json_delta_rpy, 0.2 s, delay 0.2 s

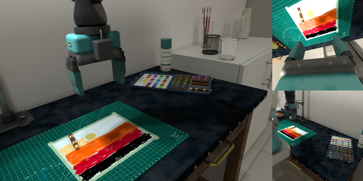R 604 216 166, 0 0 -100, -10 -100 0, 86. Camera 249 411 315, 70 -59 -40, -66 -75 -4

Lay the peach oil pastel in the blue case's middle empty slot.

{"arm": {"position": {"x": 15.1, "y": 22.1, "z": -34.8}, "rotation": {"roll": -0.3, "pitch": 0.3, "yaw": -2.7}, "grip": 0.33}}
